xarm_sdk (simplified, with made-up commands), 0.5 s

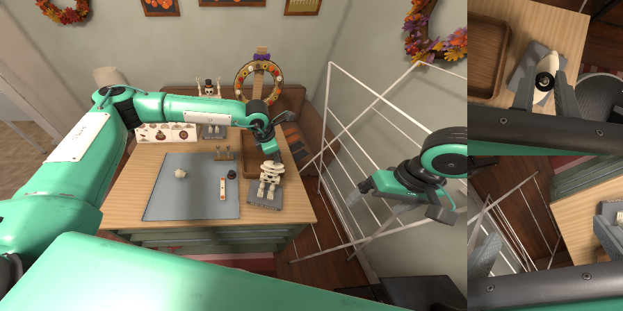R 389 -324 345, 0 0 -100, 0 100 0, 110. L 554 -70 312, 12 -45 -89, -96 -26 0, 22. Base. Head 11 47. Camera 133 13 747, 67 13 -73, 19 -98 0
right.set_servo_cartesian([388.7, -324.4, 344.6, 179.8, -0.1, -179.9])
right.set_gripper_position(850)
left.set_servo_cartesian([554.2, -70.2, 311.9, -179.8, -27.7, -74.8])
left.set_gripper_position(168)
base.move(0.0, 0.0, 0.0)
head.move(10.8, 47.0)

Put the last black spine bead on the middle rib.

right.set_servo_cartesian([388.7, -324.3, 344.7, 179.9, -0.1, -180.0])
left.set_servo_cartesian([554.4, -69.9, 285.6, -179.8, -27.6, -74.8])
left.set_gripper_position(78)
head.move(10.7, 47.0)
